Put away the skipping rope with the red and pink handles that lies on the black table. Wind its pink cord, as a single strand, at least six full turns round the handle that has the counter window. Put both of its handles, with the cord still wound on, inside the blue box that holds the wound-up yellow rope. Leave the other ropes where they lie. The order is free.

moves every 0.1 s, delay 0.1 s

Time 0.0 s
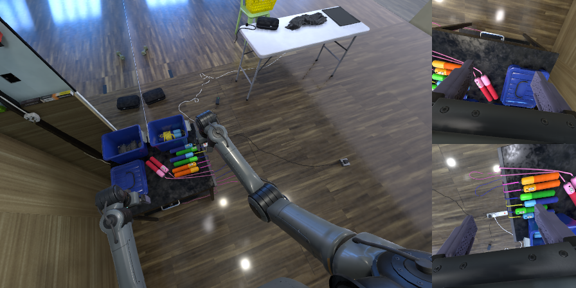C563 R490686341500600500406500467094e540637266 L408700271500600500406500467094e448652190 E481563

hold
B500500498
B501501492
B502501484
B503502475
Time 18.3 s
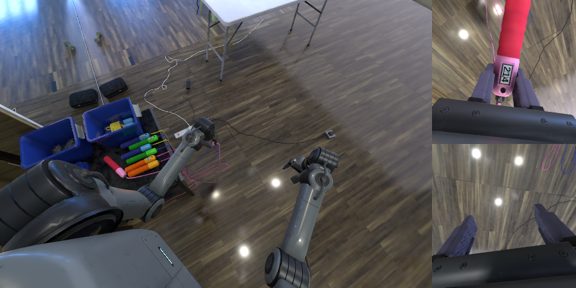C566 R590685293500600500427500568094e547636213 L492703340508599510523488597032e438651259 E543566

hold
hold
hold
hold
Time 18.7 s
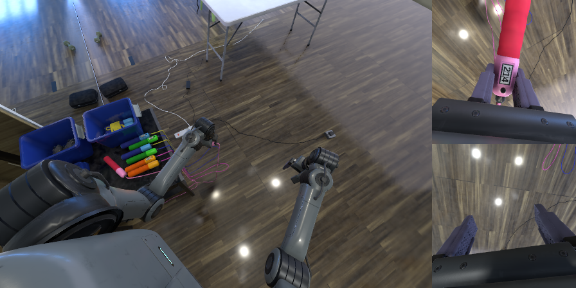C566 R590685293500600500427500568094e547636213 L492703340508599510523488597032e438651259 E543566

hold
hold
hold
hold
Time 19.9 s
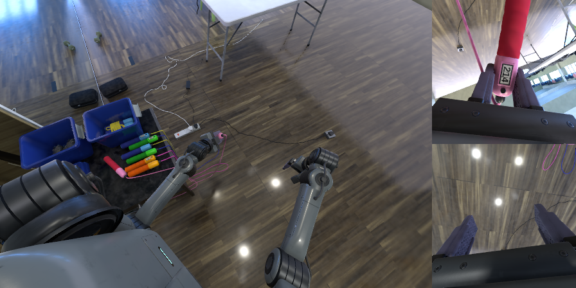C566 R590685292500600500427500568094e547636213 L505689348552547571455444570032e427649235 E543566

L501476502527511469500
L498478500518514464500
L495482499507519461500
L493486499497523461500
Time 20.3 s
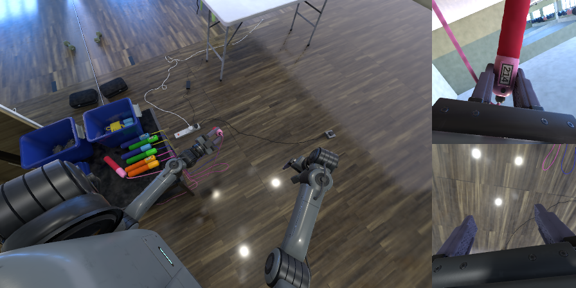C566 R590685293500600500427500568094e547636213 L505680348576493565440454566032e417649244 E543566

L491491501485526463500
L490496503474529467500
L491501504466531474500
L492505505461532482500
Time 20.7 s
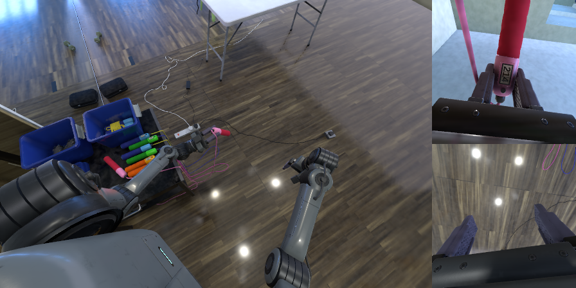C566 R590685293500600500427500568094e547636213 L501679349588470538463510593032e414649266 E543566

L494510506458532493500
L495514507458531504500
L495518506461529516500
L495521505466527527500
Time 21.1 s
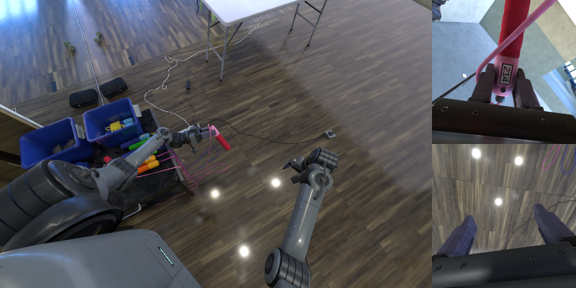C566 R590685293500600500427500568094e547636213 L499685351599488509501565576032e412641290 E543566

L494523503474524536500
L492524502484521542500
L490524501496520546500e499466542
L488523502507521546500e502465540
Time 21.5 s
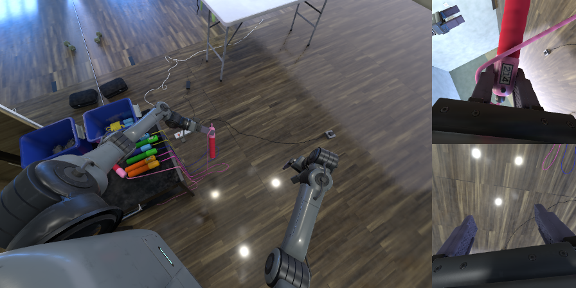C566 R590686293500600500427500568094e547636213 L496695352586544475478577560032e412628309 E543566

L485520505518523543500e508470533
L485515506526526538500
L487510507532532531500
L490506509534538523500
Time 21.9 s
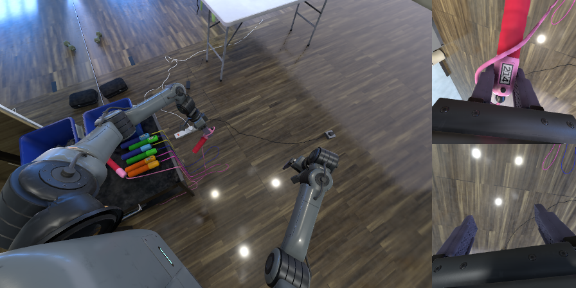C566 R590685293500600500427500568094e547636213 L490702355537590478476533591032e415617320 E543566

L494501511534543515500
L498496510532546509500
L501492509529548504500e481492500
L505488509527549499500
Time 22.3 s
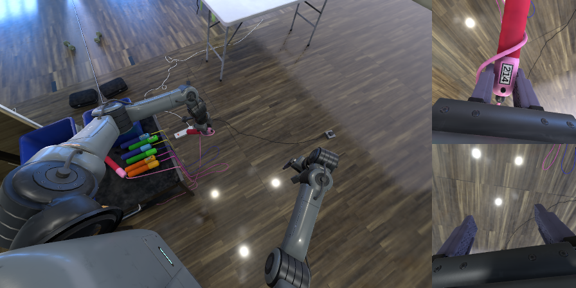C566 R590685293500600500427500568094e547636213 L488700359517598508540485590032e412613323 E543566

L509484508525548494500
L512480506524547490500
L514476503522544484500
L516472501520541478500
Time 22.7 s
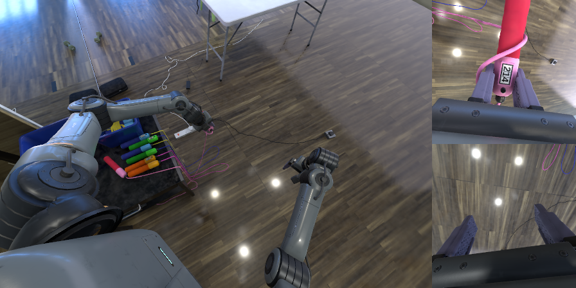C566 R590685293500600500427500568094e547636213 L492693362538590522580456541032e401607322 E543566

L516468498519536472500
L517464495517531466500
L515460491513526461500
L512456488509521458500
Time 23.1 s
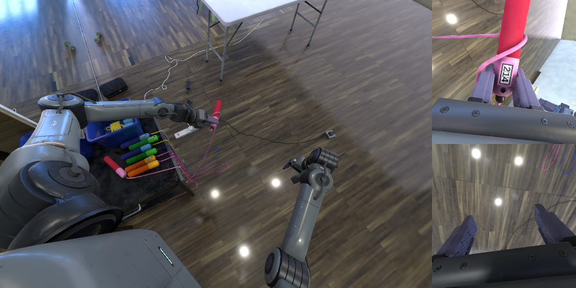C566 R590685293500600500427500568094e547636213 L500677359585552510552417482032e387599318 E543566

L508455486502517456500
L504456483493515456500
L500459482484515458500
L497463482476516462500
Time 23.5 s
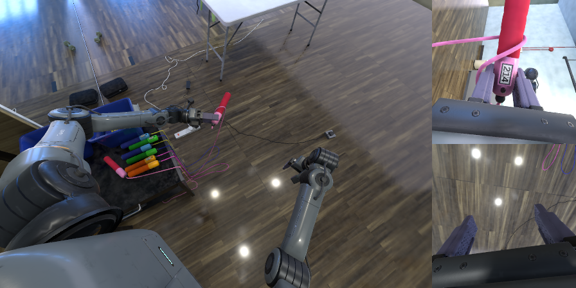C566 R590685293500600500427500568094e547636213 L502658352599490487488402485032e391613311 E543566

L494469484467518468500
L491475488462520473500
L492485493472515482500
hold
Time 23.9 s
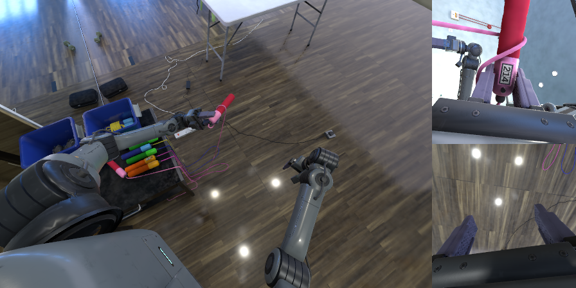C566 R590685292500600500427500568094e547636213 L500648347582446480455418535032e402631301 E543566

L498498501
hold
hold
hold
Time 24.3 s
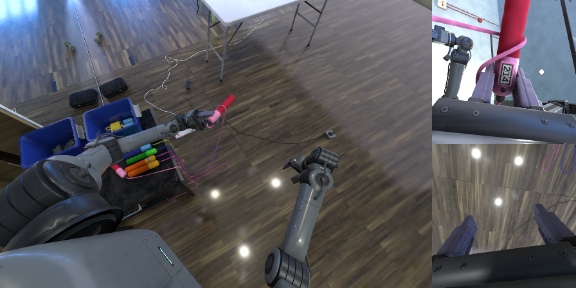C566 R590685293500600500427500568094e547636213 L499647347581445480454419537032e402631300 E543566

hold
hold
hold
hold
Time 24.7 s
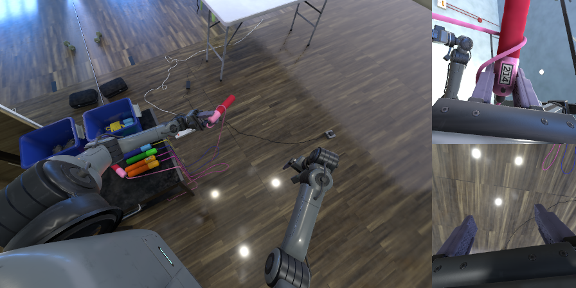C566 R590685293500600500427500568094e547636213 L499647347581445480454419537032e402631300 E543566

hold
hold
L495498500479513496500
L490497501459526493500
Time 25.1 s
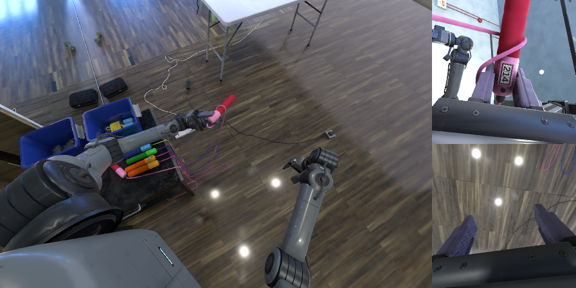C566 R590685293500600500427500568094e547636213 L498647347578441481456426551032e404633299 E543566

L489501502453530493500
L488504505454531496500
L488508508454532498500
L490511510455533499500
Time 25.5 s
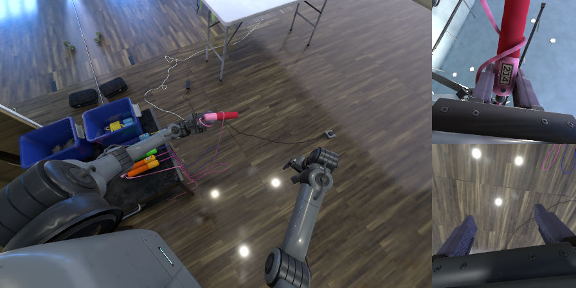C566 R590685293500600500427500568094e547636213 L493649349568427495491485598032e411639292 E543566

L493513511455533500500
L495515512455532501500
L497524511454531506500
L501533509455532511500e503494512
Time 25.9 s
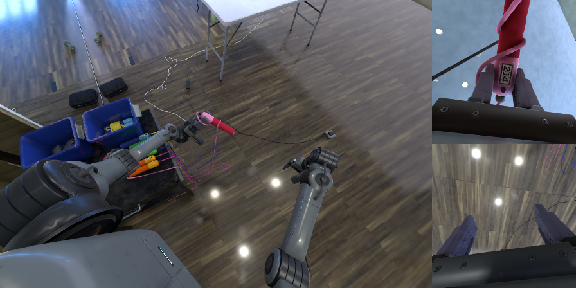C566 R590685293500600500427500568094e547636213 L491657354572432512536551578032e414641291 E543566

L503538505459532519500e498487522
L505538501464533528500e493481529
L504538496471532536500
L504538492480530543500e489471534
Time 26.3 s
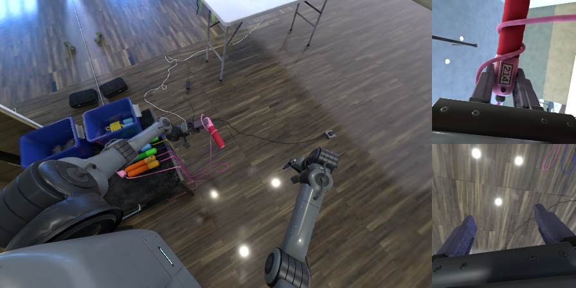C566 R590685293500600500427500568094e547636213 L492674354596471500529594518032e412633303 E543566

L504538488491528548500e489469532
L502538486503527550500e495469532
L499538485515528548500e503471530
L498536485525529543500
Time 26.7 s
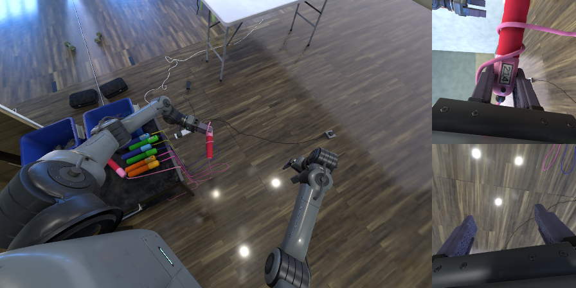C566 R590686293500600500427500568094e547636213 L493690348584541463465591520032e411621316 E543566

L499532485532532535500
L500526486536536528500
L500519489536540520500
L500511491535543514500
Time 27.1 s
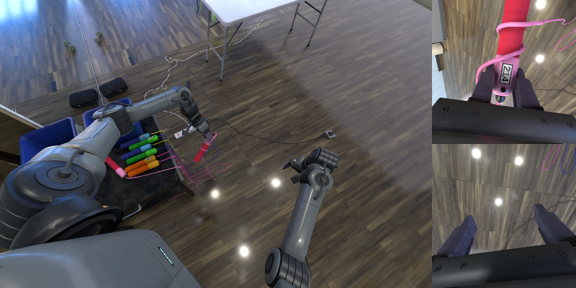C566 R590685293500600500427500568094e547636213 L493702342535588467461546580032e416614323 E543566

L500503493533546509500
L500497495530548506500
L498494499528549503500
L497492502527550500500
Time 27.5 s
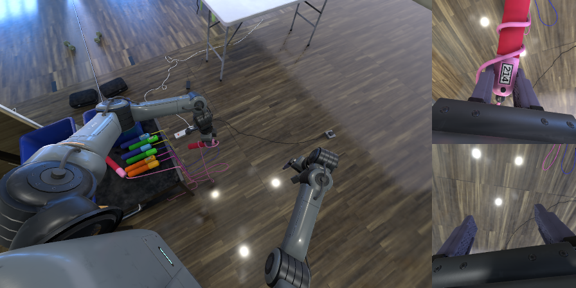C566 R590685293500600500427500568094e547636213 L492702340512599497527500596032e416611325 E543566

L496490505525550497500
L497489508524550495500
L499487512524550492500
L500486513524548490500
